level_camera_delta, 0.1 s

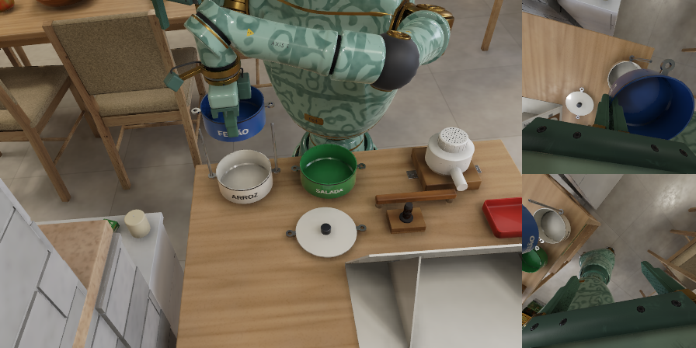R -221 492 932, 0 100 0, -85 0 53, 110. L -109 559 652, 0 100 0, -3 0 100, 3. Base. Camera 788, -7 73 68, 100 10 0

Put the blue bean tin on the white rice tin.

R500500500 L500510500500500500497 B500500500
